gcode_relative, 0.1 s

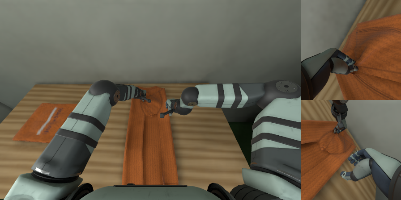R 479 -109 139, -1 0 -100, 99 14 -1, 39, tips 13 13 104, 18 65 105, 4 65 105, -10 66 102. L 647 49 31, -1 0 -100, -97 26 1, 0, tips 13 -31 106, 18 -42 106, 3 -42 106, -11 -38 102. Base. Head 0 52. Camera 131 -1 688, 61 0 -79, 0 -100 0

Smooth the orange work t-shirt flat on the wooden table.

T1 G91 G1 X0.0 Y0.0 Z0.0 A0.0 B0.0 C0.0 S39.7
T2 G91 G1 X-1.4 Y2.8 Z-0.5 A0.0 B0.0 C0.0 S0.2
